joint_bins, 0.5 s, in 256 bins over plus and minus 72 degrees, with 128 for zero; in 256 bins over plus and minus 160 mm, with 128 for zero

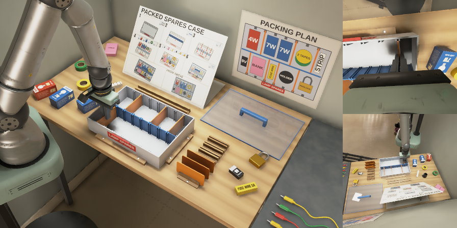R joints 12 26 23 141 -35 18 22, 354 55 54, 0 0 -100, -36 93 0, 2. Torso joints 534. Base. Camera -4 -884 1016, 41 59 -70, 83 -56 1

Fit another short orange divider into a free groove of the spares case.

129 127 129 128 129 129 127 32 128 128 128 128
